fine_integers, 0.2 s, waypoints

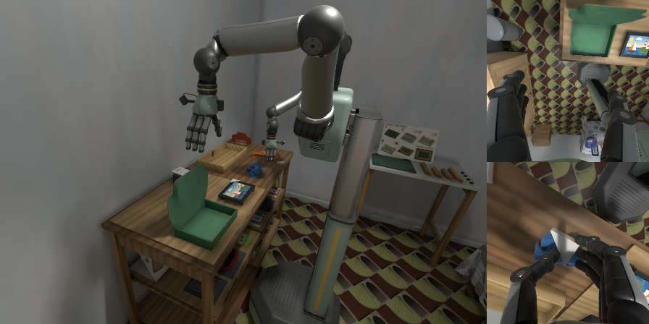R 380 -345 138, 3 -5 -100, -54 84 -5, 22, tips 0 -21 145, 23 20 147, 0 18 146, -23 18 146. L 368 445 523, 0 0 -100, 0 -100 0, 126, tips 0 76 145, 23 -74 147, 0 -74 147, -23 -74 147. Base. Camera -23 1080 798, 34 -84 -43, -91 -40 6
37955,-34503,13777,-8874,29997,-799,2159,0,-2101,14499,2303,1990,14710,0,1828,14645,-2303,1779,14592,36751,44490,52261,-31416,5,57,12610,0,7572,14487,2303,-7407,14654,0,-7407,14654,-2303,-7407,14654,0,0,0

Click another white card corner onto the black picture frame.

38074,-28236,13799,-8867,30006,-735,1856,0,-1896,14389,2303,1739,14617,0,1780,14623,-2303,1791,14587,36646,44513,52284,-31435,3,41,12610,0,7572,14487,2303,-7407,14654,0,-7407,14654,-2303,-7407,14654,-15,-1,0
